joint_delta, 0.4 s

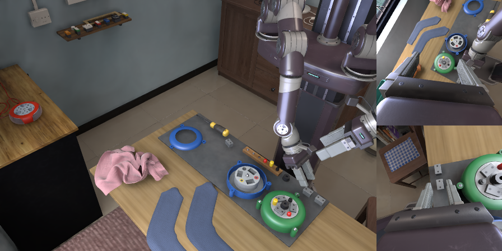R joints -47 63 47 52 113 29 28, 330 242 79, -1 63 -78, 100 1 -1, 35. L joints 38 29 12 118 70 46 3, 426 281 344, 43 -53 -73, -90 -31 -31, 94. Torso joints 871. Base. Camera 1125 475 976, -50 -55 -67, -74 67 0

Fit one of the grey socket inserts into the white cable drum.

R497504500495504501499500 B500500500
